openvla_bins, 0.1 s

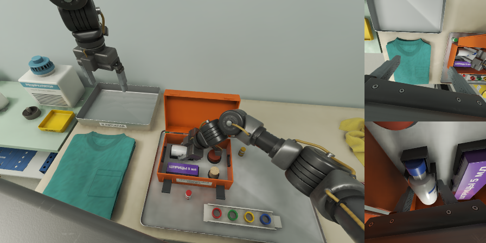R 4 124 747, -48 42 77, -11 84 -52, 55. L -242 -123 580, 0 64 77, 95 23 -19, 110. Base. Camera 688, 0 -64 -77

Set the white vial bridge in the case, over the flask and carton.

128 122 121 128 128 128 128 128 128 128 128 128 128 255 128 128 128
